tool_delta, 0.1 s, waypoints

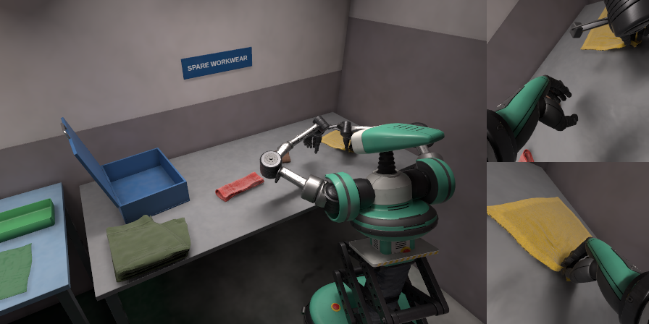R 567 972 1596, 6 99 8, 61 -10 78, 0, tips 16 38 125, 22 51 126, 5 51 125, -13 47 122, -27 48 109. L 337 872 1438, 0 100 0, 9 0 -100, 40, tips 15 -19 124, 21 -74 126, 4 -74 125, -12 -75 122, -28 -77 109. Base. Camera 1003, -2 55 84, 100 4 0

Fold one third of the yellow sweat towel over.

R493497499500500501500t504536482i497479491m500491495r500500500l500500500 L502497500500500503504t500502500i500498500m500498500r500498500l500498500 B500500500
